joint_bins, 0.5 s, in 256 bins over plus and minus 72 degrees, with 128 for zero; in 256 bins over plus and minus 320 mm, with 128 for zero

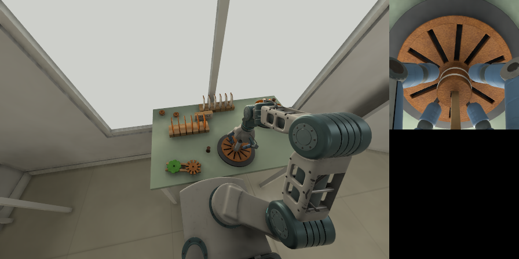R joints 122 -117 26 108 0 47 -54, 350 -175 64, 0 0 -100, 66 75 0, 57, tips 0 -38 157, 38 0 157, 0 38 157, -38 0 157. Torso joints 582. Base. Camera 13 149 725, 59 -11 -80, -18 -98 0

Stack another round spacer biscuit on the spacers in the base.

124 131 115 125 128 144 129 92 128 128 128 128 128 128 128 128 128 128 128 128 128 128 128 128
